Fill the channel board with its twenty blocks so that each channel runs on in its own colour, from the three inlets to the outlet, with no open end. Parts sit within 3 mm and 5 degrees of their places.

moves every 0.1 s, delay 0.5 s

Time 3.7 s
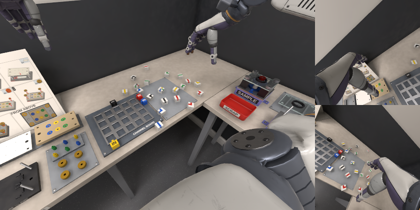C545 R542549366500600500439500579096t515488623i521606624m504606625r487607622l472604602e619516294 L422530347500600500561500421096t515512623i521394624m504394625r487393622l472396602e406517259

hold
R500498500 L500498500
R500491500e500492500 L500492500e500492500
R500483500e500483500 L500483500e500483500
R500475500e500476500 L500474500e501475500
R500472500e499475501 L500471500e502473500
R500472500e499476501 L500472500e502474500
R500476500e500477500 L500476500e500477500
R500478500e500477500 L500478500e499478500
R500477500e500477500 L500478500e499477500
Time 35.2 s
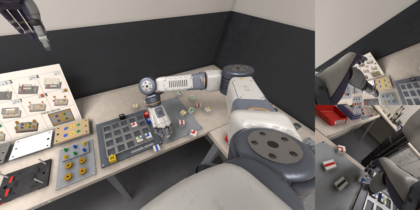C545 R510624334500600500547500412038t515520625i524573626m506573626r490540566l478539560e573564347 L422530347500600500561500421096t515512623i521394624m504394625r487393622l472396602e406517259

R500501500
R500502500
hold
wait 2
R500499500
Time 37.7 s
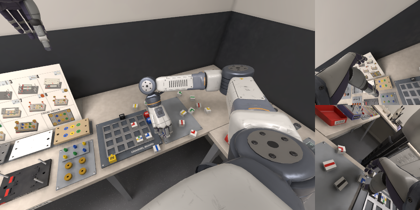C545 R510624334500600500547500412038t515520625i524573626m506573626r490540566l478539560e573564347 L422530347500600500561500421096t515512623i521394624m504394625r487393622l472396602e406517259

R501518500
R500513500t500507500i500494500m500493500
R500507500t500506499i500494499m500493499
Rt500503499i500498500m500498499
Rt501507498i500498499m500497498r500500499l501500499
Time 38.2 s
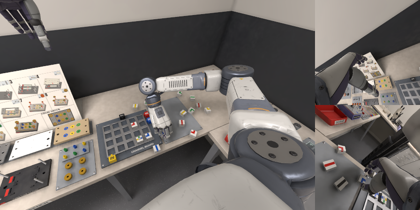C545 R510625334500600500547500412037t515521625i524573626m506573626r490540566l478539560e573564347 L422530347500600500561500421096t515512623i521394624m504394625r487393622l472396602e406517259

Rt501510497i499497499r500500497l501500497
Rm500496499
Rt501509498i499496499r500500497l501500497
Rr500500497l500500498
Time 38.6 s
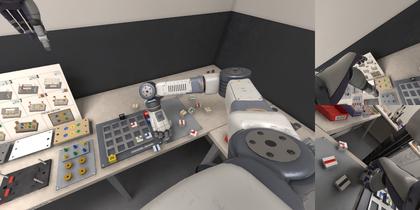C545 R510631334501600500547500412025t515527625i524566626m506566626r490540566l478539560e572566347 L422530347500600500561500421096t515512623i521394624m504394625r487393622l472396602e406517259

R500493500
R500479500r500500497l500500498e503490501
R499469501500504501500e504485501
R497468502500513500500
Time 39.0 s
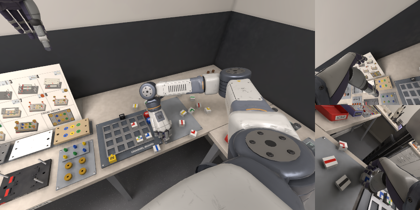C545 R510631334500600500547500412024t515528624i523566625m507567625r490540563l479539557e572566346 L422530347500600500561500421096t515512623i521394624m504394625r487393622l472396602e406517259

R495477503500522500500i500496499r499501499l500501499
R493488505500528500500
R491496506500531500500
R491500506500532500500t501508498r500501499l500501499
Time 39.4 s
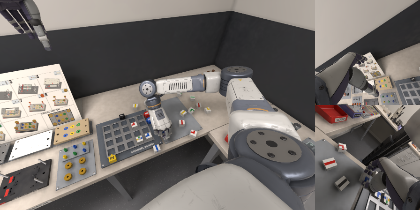C545 R510626334500600500547500412024t515527624i523566625m507567626r491540560l479539554e573565346 L422530347500600500561500421096t515512623i521394624m504394625r487393622l472396602e406517259

R490500506500531501500
R491500506500531501500
R491500506500531501500
R491500506500531500500e517494492
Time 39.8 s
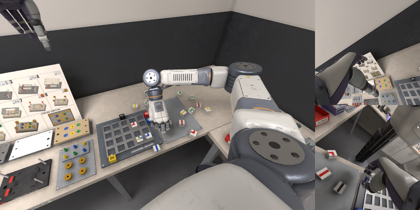C545 R508618335500600500520500402024t515527624i524566625m507567626r490541558l478540553e577561346 L422530347500600500561500421096t515512623i521394624m504394625r487393622l472396602e406517259

R491500506500531500500
R490500506500531500500
R491500506500532501500
R491500506500532501500
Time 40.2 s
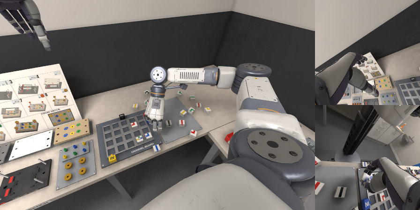C545 R504618337500600500478500403024t515527624i524566625m507567626r490541558l478541552e582561343 L422530347500600500561500421096t515512623i521394624m504394625r487393622l472396602e406517259

R491499506500531501500
R491500506500531500500
R490500506500531500500
R491501505500531500500
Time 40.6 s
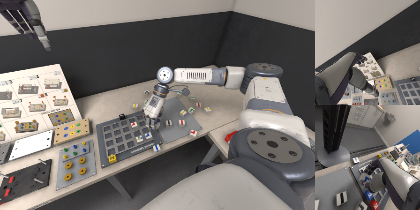C545 R500619340501600500440500420024t515527624i524566625m507567626r490541558l478541552e588559340 L422530347500600500561500421096t515512623i521394624m504394625r487393622l472396602e406517259

R491501505500531500500
R491502506500532500500
R491502506501531500500
R490503505500531500500
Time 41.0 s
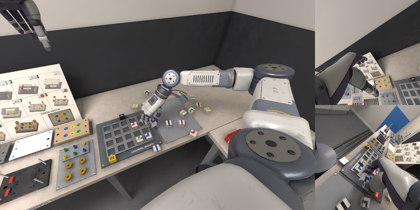C545 R497618342500600500413500451024t515527624i524566625m507567626r490541558l478541552e593558337 L422530347500600500561500421096t515512623i521394624m504394625r487393622l472396602e405517259

R490503505500531500500e495500504
R490503506500532500500
R491502506501532500500
R491502506500532500500
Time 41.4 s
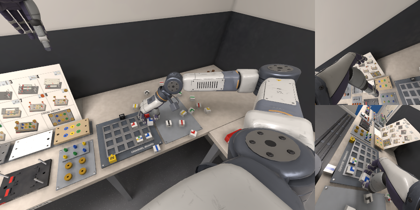C545 R493619344500600500400500491024t515527624i524566625m507567626r490541558l478541552e596557335 L422530347500600500561500421096t515512623i521394624m504394625r487393622l472396602e405517259

R490503506500532501500
R490503507500532501500
R490503507501532500500
R491503506501532500500
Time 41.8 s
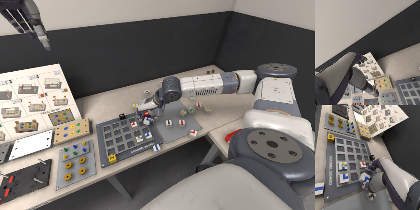C545 R490620346501600500405501531024t515527624i524566625m507567626r490541558l478541552e595557336 L422530347500600500561500421096t515512623i521394624m504394625r487393622l472396602e406517259

R493504504501529500500
R495505503500525500500e475509510
R497503502500517500500
R498501501500509500500
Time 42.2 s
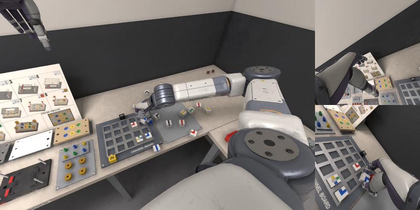C545 R486621349500600500426500567024t515527624i524566625m507567626r490541558l478541552e588561340 L422530347500600500561500421096t515512623i521394624m504394625r487393622l472396602e406517259

hold
hold
hold
R501508500
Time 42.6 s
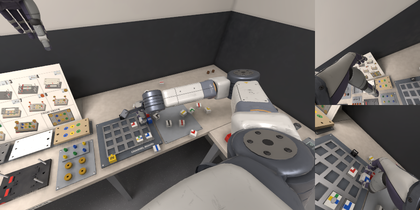C545 R484623350500600500455500589024t515527624i524566625m507567626r490541558l478541552e578567344 L422530347500600500561500421096t515512623i521394624m504394625r487393622l472396602e406517259

R501516500
R500518499
R500514500
R500508500
R500504500t501506499i500497499r500501500
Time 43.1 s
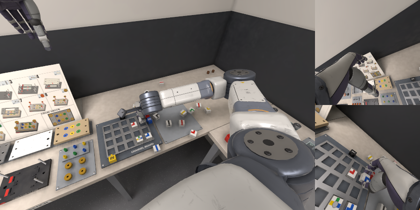C545 R483623350500600500459500591024t515527624i524566625m507567626r490541558l478541552e575567345 L422530347500600500561500421096t515512623i521394624m504394625r487393622l472396602e406517259

Rt500502500i500499500m500499500
R500500500t500499500i500501500m500501500r500499500
Rt500497500i500503500m500504500r500499500
Ri500503500
